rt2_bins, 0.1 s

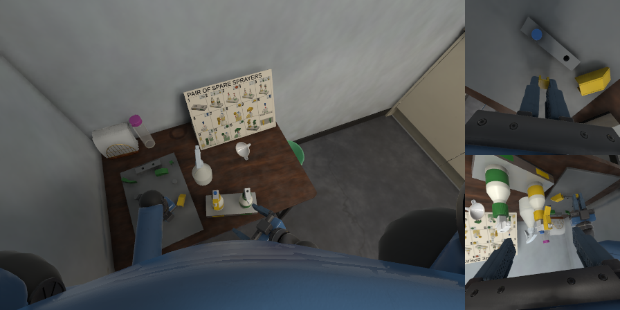R 250 -69 236, 59 58 -56, -70 71 0, 94. L 334 238 44, 0 0 -100, 72 -70 0, 15. Base. Camera 95 -6 990, 47 -5 -88, -10 -100 0

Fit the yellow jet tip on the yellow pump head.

0 128 128 128 128 128 128 1 126 121 145 128 128 112 229 128 128 128
